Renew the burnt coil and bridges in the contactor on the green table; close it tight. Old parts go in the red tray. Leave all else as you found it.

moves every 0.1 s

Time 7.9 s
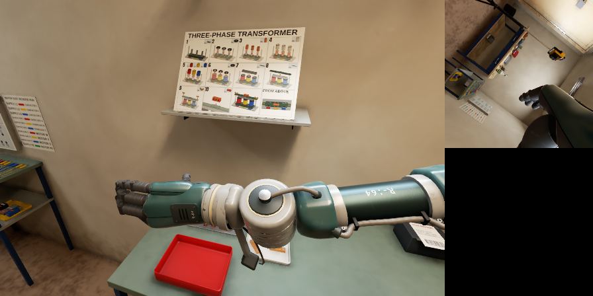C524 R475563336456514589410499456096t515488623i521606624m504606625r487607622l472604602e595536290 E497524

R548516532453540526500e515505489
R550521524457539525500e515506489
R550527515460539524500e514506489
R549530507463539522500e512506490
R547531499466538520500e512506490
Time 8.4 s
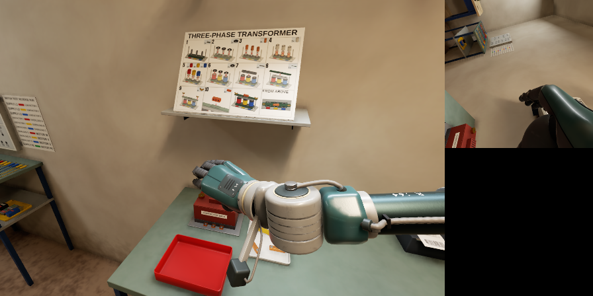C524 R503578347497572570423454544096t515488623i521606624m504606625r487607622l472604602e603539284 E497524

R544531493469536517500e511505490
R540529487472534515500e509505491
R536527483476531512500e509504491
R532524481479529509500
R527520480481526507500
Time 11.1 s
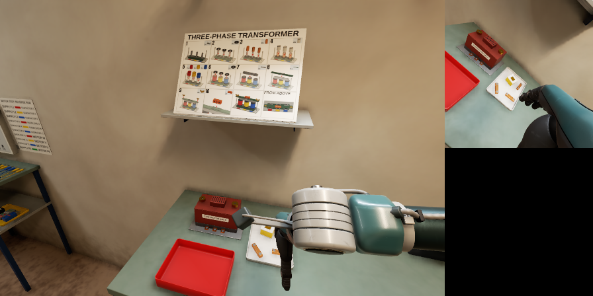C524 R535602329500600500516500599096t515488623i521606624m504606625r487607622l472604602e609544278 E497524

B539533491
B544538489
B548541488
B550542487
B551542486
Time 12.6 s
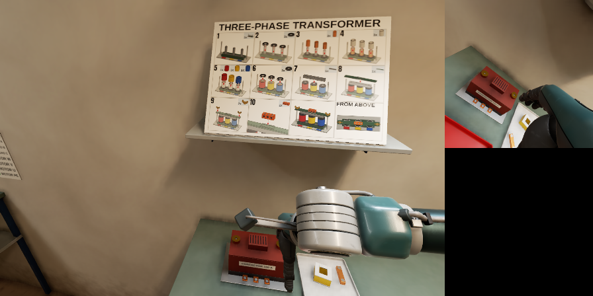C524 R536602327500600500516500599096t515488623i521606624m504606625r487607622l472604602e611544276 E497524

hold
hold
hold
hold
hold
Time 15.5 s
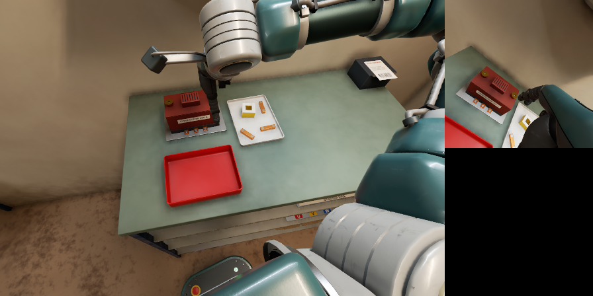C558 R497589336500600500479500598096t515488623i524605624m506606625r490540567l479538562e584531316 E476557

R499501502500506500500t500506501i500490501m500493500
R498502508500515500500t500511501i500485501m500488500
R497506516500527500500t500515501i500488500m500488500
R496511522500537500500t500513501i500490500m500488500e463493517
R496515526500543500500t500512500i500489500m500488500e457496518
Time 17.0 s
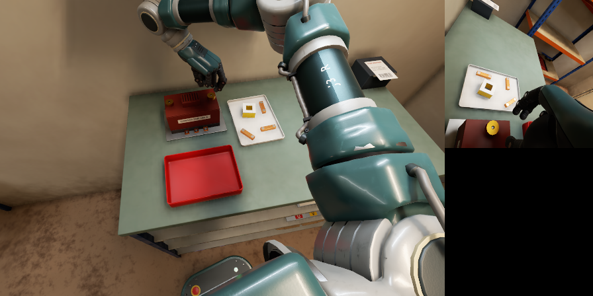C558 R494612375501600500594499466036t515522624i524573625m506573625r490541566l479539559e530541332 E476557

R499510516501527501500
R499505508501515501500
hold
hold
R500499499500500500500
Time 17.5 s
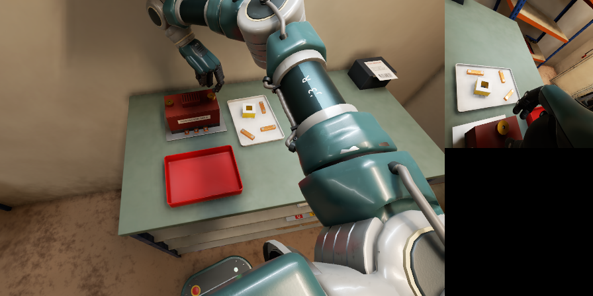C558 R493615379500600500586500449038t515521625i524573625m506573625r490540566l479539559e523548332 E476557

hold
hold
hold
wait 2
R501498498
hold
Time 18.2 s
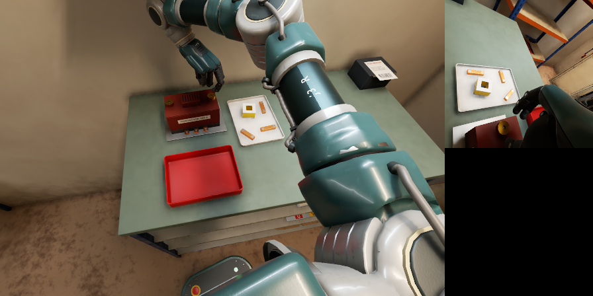C558 R494615379500600500586500449038t515521625i524573625m506573625r490540566l479539559e523548332 E476557

hold
hold
R502507498
R504514498
R504519498
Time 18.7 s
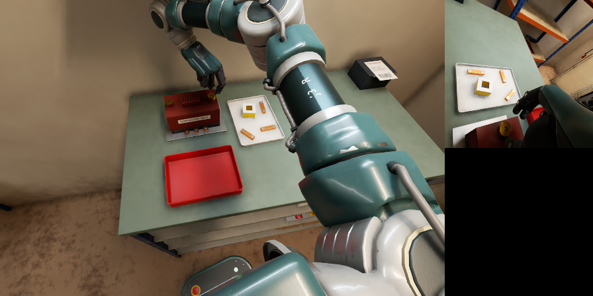C558 R494616379500600500586500449038t515521625i524573625m506573625r490540566l479539559e524550332 E476557

R501521498
R500523498
R499521498501500500500
R500513498
hold
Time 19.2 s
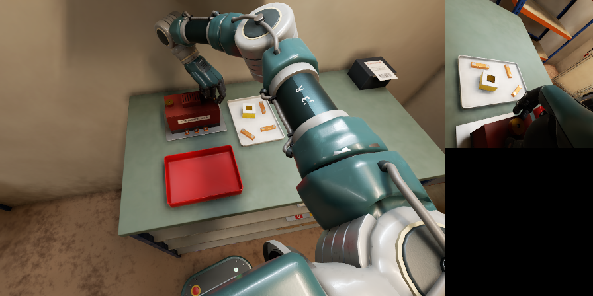C558 R495627379500600500586500449038t515521625i524573625m506573625r490540566l479539559e523555332 E476557

hold
hold
R499501498t500507500i500495500m500495500
R499501497499499499500t500513500i500489500m500489500
R500500497i500488500m500488500
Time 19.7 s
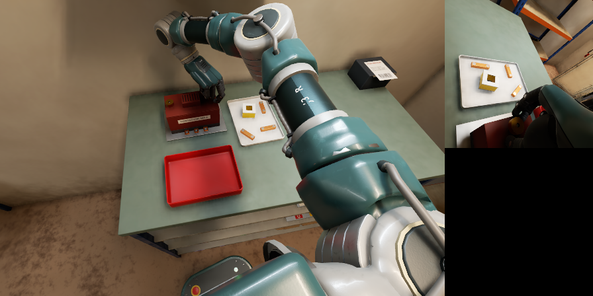C558 R495627379500600500586500449030t515524625i524569625m506569625r490540566l479539559e523556332 E476557

Rt500507498i500498499m500498499
R501500497t501514496i499495498m500496498r500500497l500500498
R501500497500497500500t502523492i499492497m500492496
R501499497500477500500t502524492i499490498r500500497l501500497e506488502
R501499498500455500500m500492497r500500497
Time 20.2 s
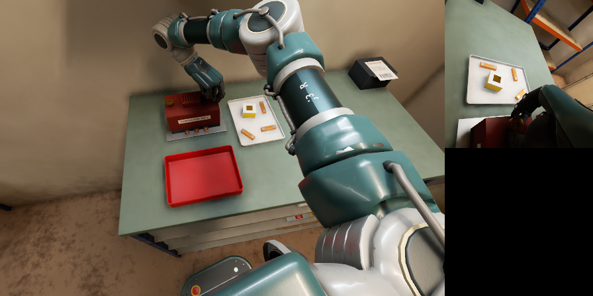C558 R495627378500600500595500470018t515530624i524564625m506563624r490540563l479539557e525553332 E476557

R502499498500443499500i498490497r500500497l501500498
R502499499500441499500r500500497l500500498e529475500
R502499499500441500500r500500497l500500498e538483500
R502499499500441500500l500500498
R502499499500442500500r500501497l500501498e552501497
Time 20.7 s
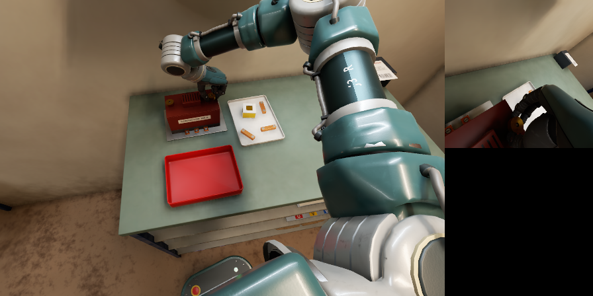C558 R495627379500600499572500570018t516530624i523564625m506562624r490540559l479540554e543542333 E476557

R502499500500442500500
R501499499500441501500e557507490
R501499499501441501500t500522492r500501499l500501498
R501499500501444501500
R501499500500448500500
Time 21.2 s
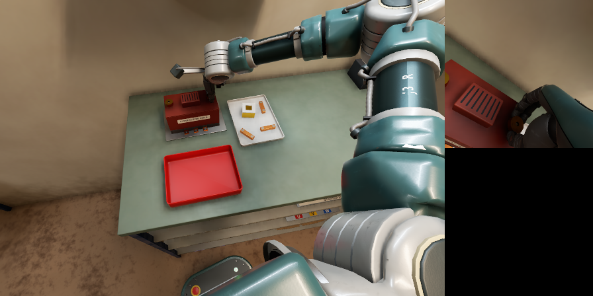C558 R494627378500600499485501599018t517531624i523565625m506562624r490541557l478541551e569545327 E476557

R501499500500456500500t499521493i499489497r499501499e523499490
R501499500500465501500
R500499499500471501500
R500499499500473501500
R500498500501478501500
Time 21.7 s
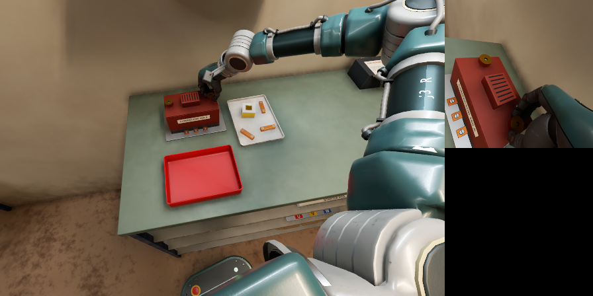C558 R494627378501600499425501566018t515531624i524565625m506564624r490542556l478541551e576544324 E476557

R500498500501488501500
Rt499518494i498490497m500493497r500501499
Rt499519493i498489496m500492497
Rt500520493
Rt500511496i499494498m500495498
Rt500501500i500499500m500499500
R500499499500506499500t500499500i500501500m500501500r500499500e502507500
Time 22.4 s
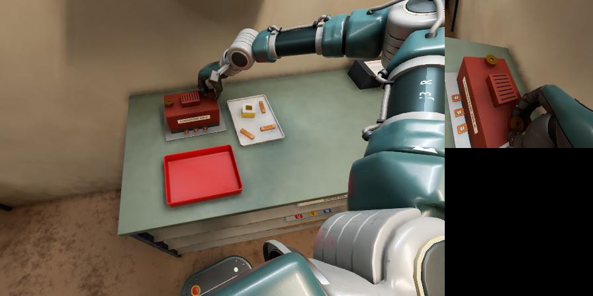C558 R495627379500600500421500561019t515531624i524565625m506564624r490543556l478541551e577545324 E476557

R500499498499517499500t500499500i500502500m500502500e505513499
R500500497499525500500t500499500i500503500m500503500e503515500
R499500498500529500500t500498500i500503500m500503500
R499499499501534499500t500492500i500508500m500508500r500500503l500499501
R498499498501542499500r500499503l501498505
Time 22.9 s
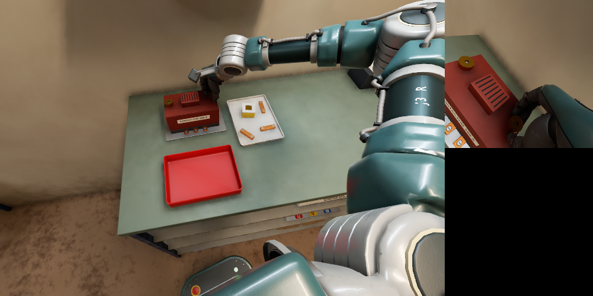C558 R495627379500600499449501586026t515528624i524569625m507568625r490542556l478541551e576550324 E476557

R498500498500549500500i500504500m500504500r500499507l500499504
R499500498500554500500i499500500l500499503e462502515
R499500498500558499500i500499500r500500503l500501503
R498499498500559499500r500500502
R499500498500559499500r500500502l500500503e448508511
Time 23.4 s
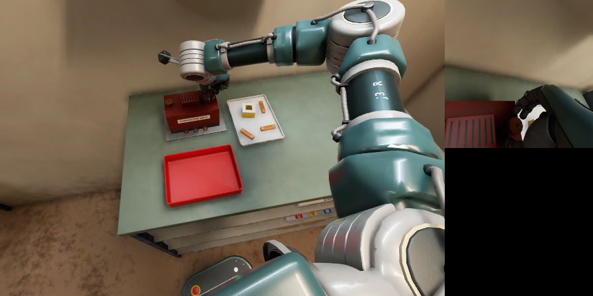C558 R495627379500600500540500591038t515521624i524574625m507573625r490541563l478540556e557553332 E476557

R499500498499559499500
R499499497499559499500r500500502
R499500497499559499500l501500501
R499500497499559499500e456506498
R499501497500558499500l501500501e454493496
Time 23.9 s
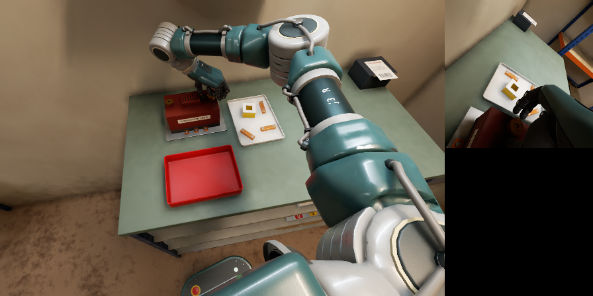C558 R495627378500600499600500496038t514521624i524574625m507573625r490540566l478540559e534559333 E476557

R499499499501553499500l500499501e462497494
R499499500501532500500
R500500499500511500500
hold
R500499498
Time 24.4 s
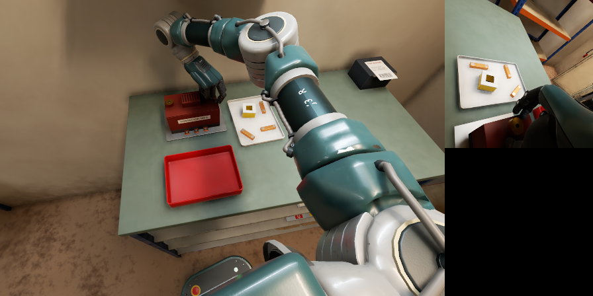C558 R495627378501600500586499449038t515521624i524574625m507573625r490540566l478539560e524558332 E476557

R500499498t500503500i500497500m500498500
R500498498t500508500i500492500m500492500
R501497499501500501500t500511500i500489500m500489500
R501497499t500505500i500494500m500495500
Rt500503499i499500500m500501500r500500499l501500499
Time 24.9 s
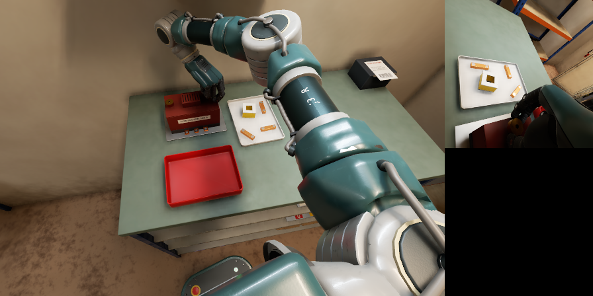C558 R495626379500600500586500449023t514527625i524564625m507564625r490540566l478539560e525558332 E476557

R500498498t501507498i499500499m500501499r500500497l501500497
R500498498500494500500t502510497i499499499m499499499
R500498498500474500500r500500497l501500497
R501498498501453500500t501510497i500497499m500496499r500500497l501501497e522479502
R501498498501443500500t500509498i500496499
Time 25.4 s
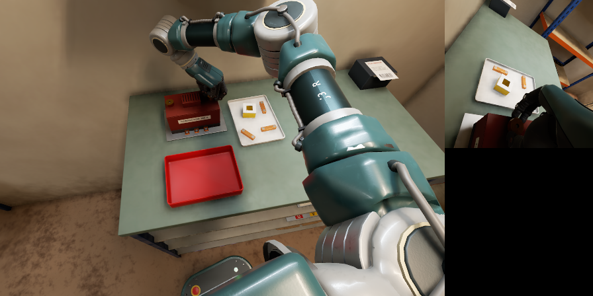C558 R495626379499600500598501482020t517529624i523564624m506565624r490540562l479539556e531553333 E476557

R501498497501441499500t498509498r500500497l500500498
R501498498500441499500i500498500r500500497l500500498e537480498
R501498498500441500500l500500498
R501497498500441500500t497510497r500501497l500501498e545485494
R501497499501440500500
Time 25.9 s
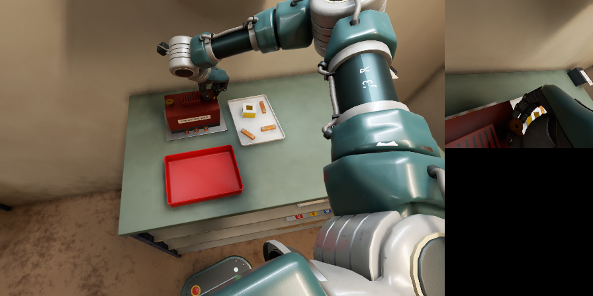C558 R495626379499600499554501584020t517529624i524563625m506564624r490541558l479540552e550543332 E476557

R501498498501440500500t496509497l500501499
R501498499501441500500r500501499l500501499
R501497499501444500500
R501497500501447500500t496508498r499501499l500501499
R501497500501456500500t496509498i499496499m500495499r499501499
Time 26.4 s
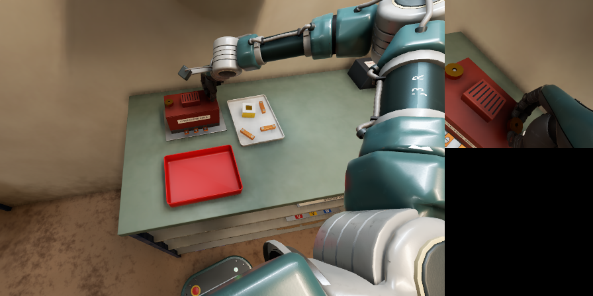C558 R494626378500600499458501591020t516530624i524564625m507565624r490542556l478542551e573544325 E476557

R501497500501465501500r499502499
R500497500501470501500
R500497500501472501500
R500497501501479501500
hold
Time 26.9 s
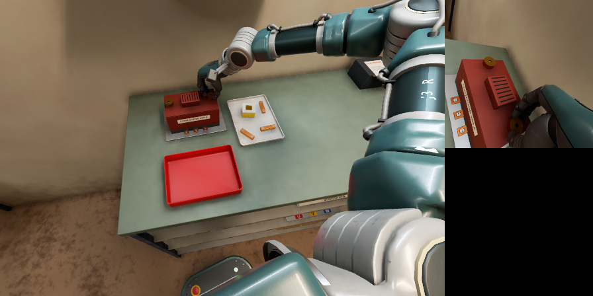C558 R494626378500600500422500563019t516530624i523564625m507565625r489543556l478542551e577545323 E476557

hold
hold
Rt497506498i500497499m500496498
R500498500500501500500t499502500i500499500m500499500
R500498500500511500500t500499500i500501500m500501500e502506500
R500498499500522500500t500499500i500502500m500502500e503512500
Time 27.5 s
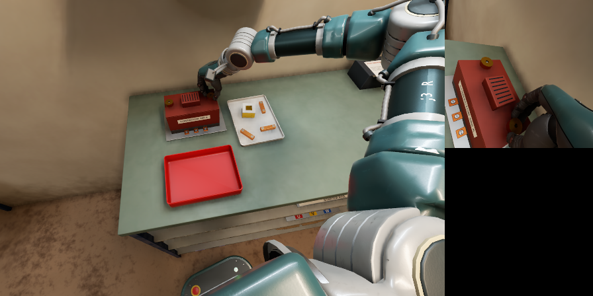C558 R494626379500600500428500569022t516528625i524565625m507566625r489543556l478542551e578546323 E476557

R500499499500528500500t500499500i500503500m500502500e501515501
R500500499500530500500t500498500i500502500m500503500
R499500498500537500500t500493500i500506500m500506500r500499502l500499501
R498499498500545500500m500506500r500498504l500498504
R498500498500552500500r501496505l501497504
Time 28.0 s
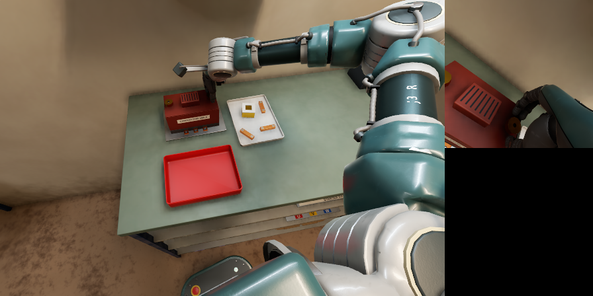C558 R494625379499600500479500598033t515523624i524571625m507572625r490542557l478541552e573551326 E476557

R499500498500556499500t500497500i500502500m499502500r500498506l501499505e458504516
R499501498499559499500r500500504
R499500498499559499500r500501503l500500503e448506513
R500501497499559499500r500500502l501499502
R500500497499559500500r500500502l500500502e452512507
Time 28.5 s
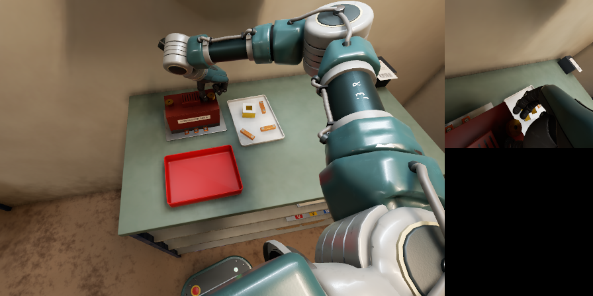C558 R495626379499600501575500567038t515520624i524573625m506574625r490541564l478539558e550554333 E476557

R499501497499559500500r500500502
R499500497499559499500l500500501e455509500
R500501497499559499500e454497498
R500499498500558500500e458495497
R499497499500543500500
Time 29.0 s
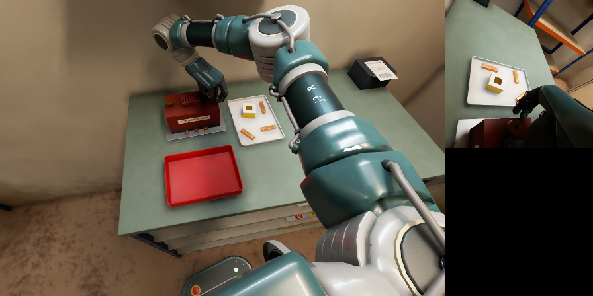C558 R495626378500600500594500465038t515520624i524573625m506574625r490541566l478539559e528556333 E476557

R500498499500520500500
hold
hold
hold
hold
hold
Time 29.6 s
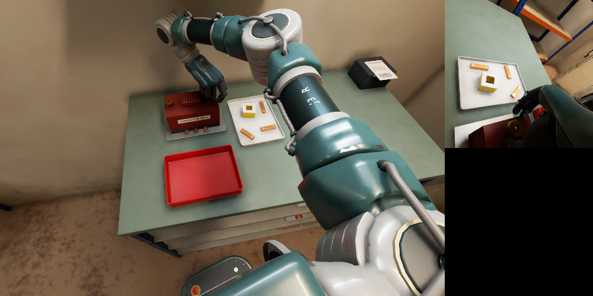C558 R495626379500600500586500449038t515520624i524573625m506574625r490541566l478539559e525557332 E476557

R499500498
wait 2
R499499498t500501500
Rt500506500i500495500m500494500
R499499498t500512500i500489500m500488500
R499498498t500512500i500489500m500488500
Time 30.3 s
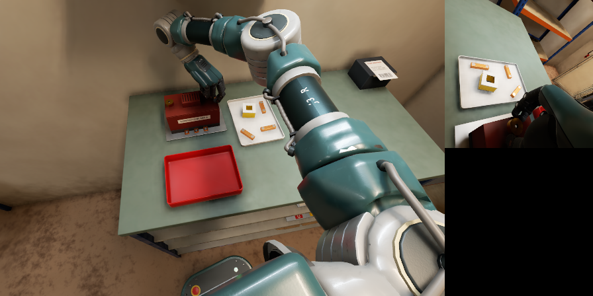C558 R495626379500600500586500450024t515527625i524566625m506566626r490541566l478539559e525558332 E476557

Rt500502499i500499500m500499499
Rt500504498i499502500m500501499r500500499l501500499
R500499498500496500500t500509497i499500499m500499498r500500497l501500497
R500499498500476500500i499498499
R500498498501455500500t500511498i500496499m500496499r500500497e519481503
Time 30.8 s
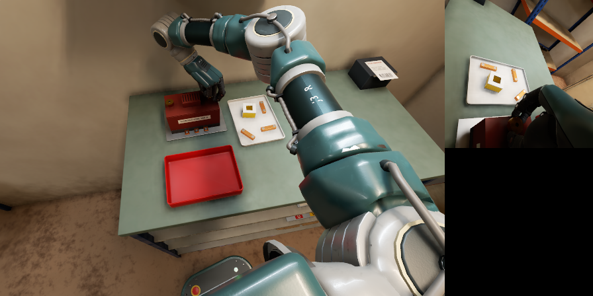C558 R495626378500600500596500471021t516530624i523566625m506565624r490540563l479539557e527556332 E476557

R501498498501444500500i500496499m500496499r500500497l501501497
R501498498501442500500i500495499
R501498499500442500500t500510497m500496499r500500497e534479499
R500498500500441500500r500501497l500500498
R500498500501441500500l500500498
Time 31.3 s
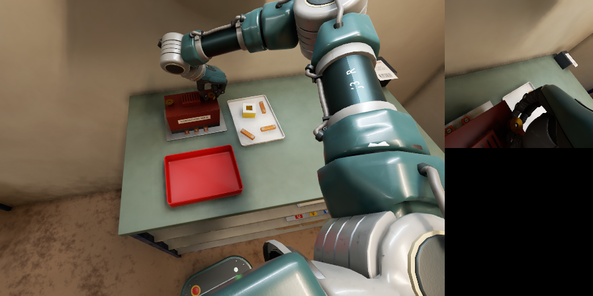C558 R495626379500600499571501570020t516530624i524564625m506564625r490541559l479540553e545545333 E476557

R500498500501442500500i499497499r500501497e547489492
R500498500501442500500
R499498500501442500500r499501498l500501499e553508487
R499498501501444501500
R499497501500447501500e536505487
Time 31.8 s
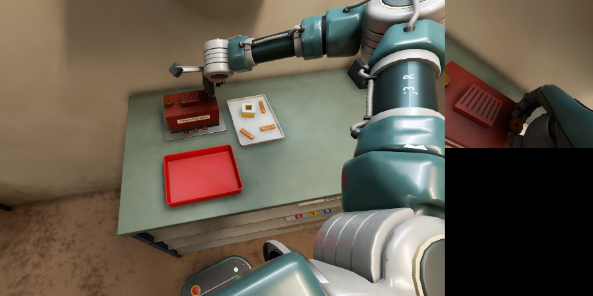C558 R494626378501600499475501597020t516530624i523565625m506564625r490542556l479541552e569544327 E476557

R499497501501455501500
R499497501501465501500t499510497r500501499l500501499
R499497501500471501500e505496497
R498497501500473501500
R498497501501479501500
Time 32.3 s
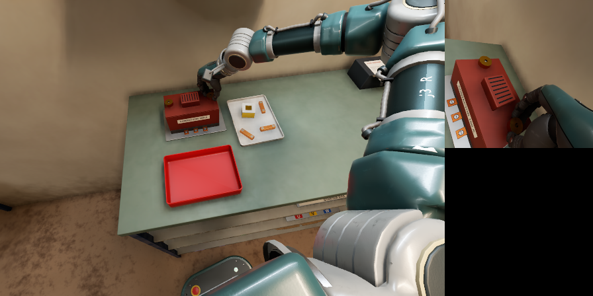C558 R494626379501600500424501565020t516529624i523564625m506563625r490543556l478542551e576543324 E476557

R498497500501489501500
hold
R498497500
hold
Rt499506499i500499500m500499500
Rt500501500i500501500m500499500
R498497500500507500500t500499500m500501500e502506500
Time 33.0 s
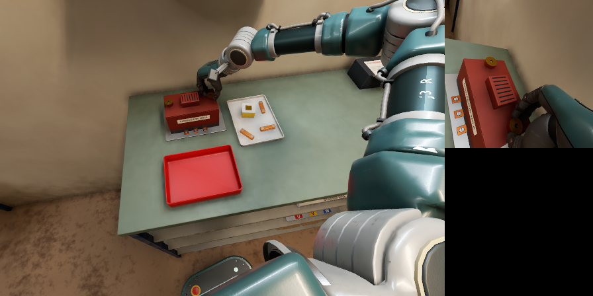C558 R494626379500600500420500561021t516527624i523564625m506563625r490543556l478542551e576545324 E476557

R499498499500518500500t500499500i500502500m500502500e503511500
R500500499500526500500t500499499i500503500m500503500
R500500499500529500500t500499499i500503500m500504500
R499500498500533500500t500495499i500506500m500508500r500499504l500499503
R499500498500541500500t499495500r500499503
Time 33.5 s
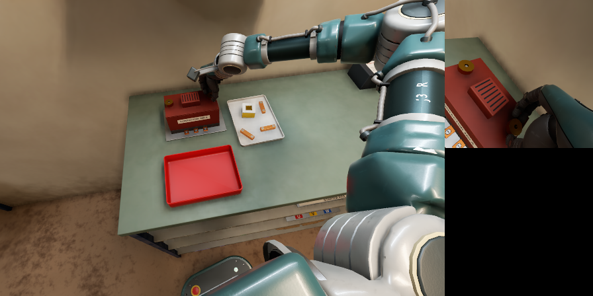C558 R494626379500600500449500586027t516525624i523568625m506567625r490543556l478542551e576548325 E476557

R500500498500547500500i500504501r500498507l501498506
R499499499500553500500r500499504l500499504e464501514
R499500499499557500500l500500503
R499500498499559499500i500501500r500500502l500500502e448503514
R500500497499560499500r500500502
